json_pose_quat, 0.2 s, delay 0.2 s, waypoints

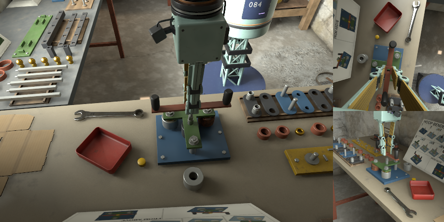R 794 -404 146, 0 0 -100, -100 -1 0, 25. Camera 1179 -469 562, -65 0 -76, 6 100 -5
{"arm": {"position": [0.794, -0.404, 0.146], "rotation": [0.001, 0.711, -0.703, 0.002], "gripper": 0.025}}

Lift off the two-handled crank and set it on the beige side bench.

{"arm": {"position": [0.724, -0.400, 0.116], "rotation": [0.002, 0.709, -0.705, -0.001], "gripper": 0.000}}
